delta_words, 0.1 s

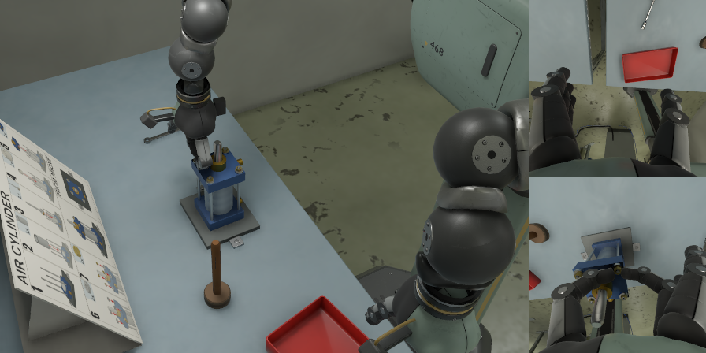R -100 841 854, 0 100 0, -38 0 92, 7, tips 0 -13 129, 23 94 136, 0 12 130, -23 92 137. L 193 656 337, 0 100 0, -47 0 88, 126, tips 0 76 145, 23 -74 147, 0 -74 147, -23 -74 147. Base. Camera 996, 3 72 69, 100 -4 0

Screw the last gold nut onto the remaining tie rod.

R right 0 tipaway 0 close 7t500505500i500509493m500495500r500510492 L right 0 B500500500
